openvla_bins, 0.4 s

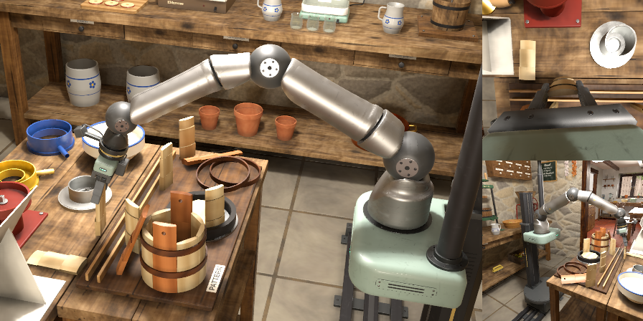R -353 79 1621, -34 79 50, 11 -50 86, 53. Base. Camera 1042, 4 -86 -50

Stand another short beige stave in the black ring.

174 94 138 127 116 158 100 128 128 128
